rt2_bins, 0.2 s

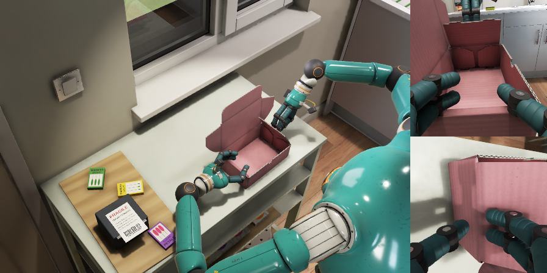R 472 -121 88, -3 62 -79, -4 79 62, 17, tips 0 -19 145, 12 16 145, -12 15 145. L 455 92 81, 3 -98 -18, -99 -1 -13, 40, tips 0 29 145, 12 -28 146, -12 -28 146. Base. Camera -142 800 1242, 49 -45 -75, -66 -75 2

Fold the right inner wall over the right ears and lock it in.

0 126 133 126 113 129 127 202 128 128 128 128 128 128 128 128 128 128 128 128 128 128 128 172 128 128 128 128 128 128 128 128 128 128 128 128
